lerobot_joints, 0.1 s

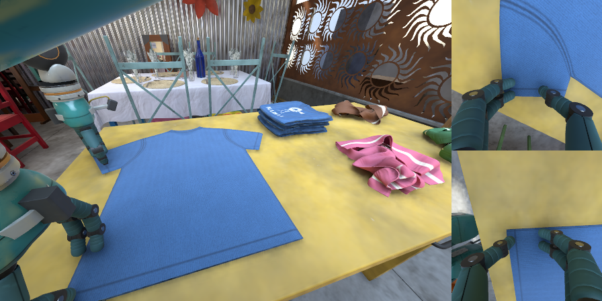R joints 99 -3 -93 82 -93 70 -90, 269 191 824, -1 1 -100, 97 25 0, 37, tips 0 -28 146, 12 27 147, -12 27 147. L joints 72 61 -77 77 -91 72 -104, 519 333 819, -1 0 -100, -70 -71 1, 37, tips 0 28 145, 12 -27 146, -12 -27 146. Torso joints 484. Base. Head 0 35. Camera 196 0 1057, 82 0 -57, 0 -100 0
{"right_j1.pos": 98.6, "right_j2.pos": -3.1, "right_j3.pos": -92.8, "right_j4.pos": 81.6, "right_j5.pos": -92.6, "right_j6.pos": 69.6, "right_j7.pos": -89.7, "right_grip.pos": 30, "right_thumb_x.pos": 0.0, "right_thumb_y.pos": -27.9, "right_thumb_z.pos": 145.5, "right_index_x.pos": 11.5, "right_index_y.pos": 26.7, "right_index_z.pos": 146.7, "right_middle_x.pos": -11.5, "right_middle_y.pos": 26.7, "right_middle_z.pos": 146.7, "left_j1.pos": 71.8, "left_j2.pos": 61.0, "left_j3.pos": -77.1, "left_j4.pos": 76.6, "left_j5.pos": -91.4, "left_j6.pos": 72.0, "left_j7.pos": -104.1, "left_grip.pos": 30, "left_thumb_x.pos": 0.0, "left_thumb_y.pos": 27.9, "left_thumb_z.pos": 145.5, "left_index_x.pos": 11.5, "left_index_y.pos": -26.6, "left_index_z.pos": 146.4, "left_middle_x.pos": -11.5, "left_middle_y.pos": -26.6, "left_middle_z.pos": 146.4, "t1.pos": 484.0, "forward.pos": 0.0, "left.pos": 0.0, "turn_left.pos": 0.0, "pan.pos": 0.0, "tilt.pos": 34.9}

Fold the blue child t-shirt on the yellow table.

{"right_j1.pos": 98.5, "right_j2.pos": -3.2, "right_j3.pos": -92.9, "right_j4.pos": 81.5, "right_j5.pos": -92.7, "right_j6.pos": 69.5, "right_j7.pos": -89.7, "right_grip.pos": 30, "right_thumb_x.pos": 0.0, "right_thumb_y.pos": -27.6, "right_thumb_z.pos": 145.8, "right_index_x.pos": 11.5, "right_index_y.pos": 27.0, "right_index_z.pos": 146.8, "right_middle_x.pos": -11.5, "right_middle_y.pos": 27.0, "right_middle_z.pos": 146.8, "left_j1.pos": 71.6, "left_j2.pos": 60.7, "left_j3.pos": -77.1, "left_j4.pos": 76.3, "left_j5.pos": -91.4, "left_j6.pos": 71.7, "left_j7.pos": -104.2, "left_grip.pos": 30, "left_thumb_x.pos": 0.0, "left_thumb_y.pos": 27.8, "left_thumb_z.pos": 145.5, "left_index_x.pos": 11.5, "left_index_y.pos": -26.9, "left_index_z.pos": 146.4, "left_middle_x.pos": -11.5, "left_middle_y.pos": -26.9, "left_middle_z.pos": 146.4, "t1.pos": 483.9, "forward.pos": -0.1, "left.pos": -0.2, "turn_left.pos": 0.0, "pan.pos": 0.0, "tilt.pos": 34.9}
